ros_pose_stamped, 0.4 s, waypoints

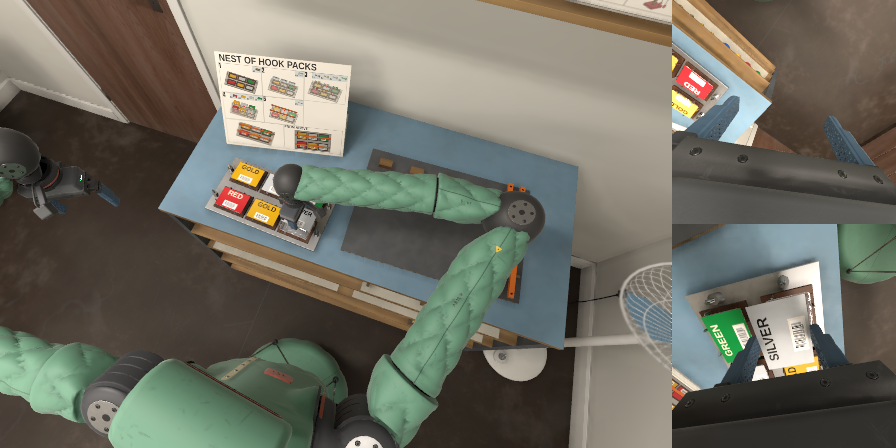R 588 13 86, 1 -1 -100, -98 22 -1, 65. L 445 471 291, 0 0 -100, -34 94 0, 110. Base. Camera 214 -148 1000, 37 5 -93, 17 -99 2
right_pose: {position: {x: 0.5876, y: 0.0126, z: 0.0862}, orientation: {x: -0.626, y: 0.780, z: -0.004, w: 0.001}}
right_gripper: {position: 0.0652}
left_pose: {position: {x: 0.4448, y: 0.4707, z: 0.2908}, orientation: {x: -0.171, y: 0.985, z: -0.001, w: 0.001}}
left_gripper: {position: 0.1100}
base: {forward: 0.0000, left: 0.0000, turn_left: 0.000}

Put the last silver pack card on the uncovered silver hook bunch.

right_pose: {position: {x: 0.5769, y: 0.0223, z: 0.0706}, orientation: {x: -0.626, y: 0.780, z: -0.001, w: 0.001}}
right_gripper: {position: 0.0622}
left_pose: {position: {x: 0.4451, y: 0.4700, z: 0.2908}, orientation: {x: -0.171, y: 0.985, z: -0.001, w: 0.001}}
